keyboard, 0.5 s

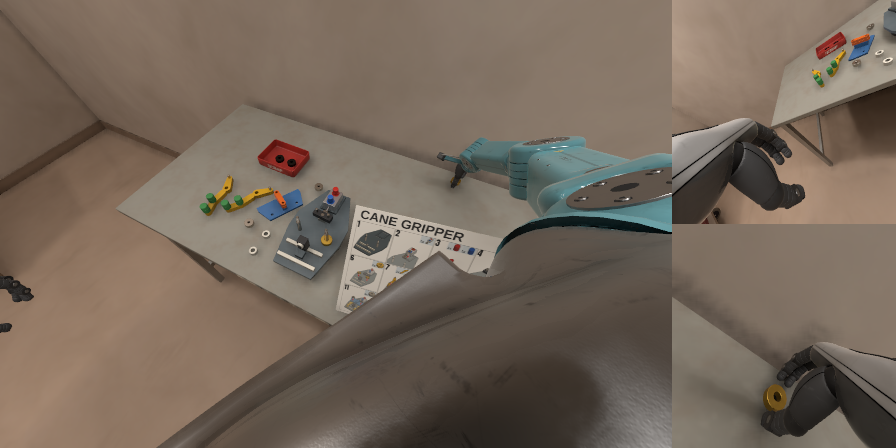R 431 650 606, 0 100 0, 60 0 80, 47, tips 15 16 124, 23 77 126, 6 77 125. L -618 484 112, 0 100 0, 11 0 -99, 40, tips 15 -20 124, 24 -74 125, 6 -74 125. Base. Head -34 57. Camera 1425, 0 84 54, 100 0 0

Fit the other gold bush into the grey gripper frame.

R> x15 thumb 0 7 0 index 0 -9 0 middle 0 -8 0 L> x1
